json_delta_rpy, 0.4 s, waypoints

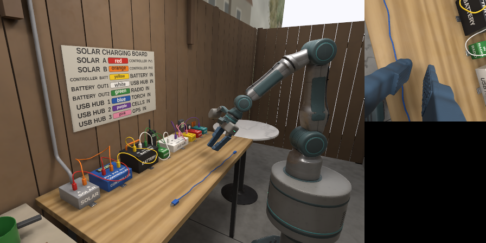R 375 311 129, 40 39 -83, 89 -38 25, 23. Base. Camera -155 1108 513, 65 -71 -27, -74 -67 0

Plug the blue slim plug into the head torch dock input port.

{"arm": {"position": {"x": -47.5, "y": -55.5, "z": -9.0}, "rotation": {"roll": -25.0, "pitch": 7.9, "yaw": 11.7}}, "base": {"forward": -0.1, "left": 0.0, "turn_left": 0.0}}
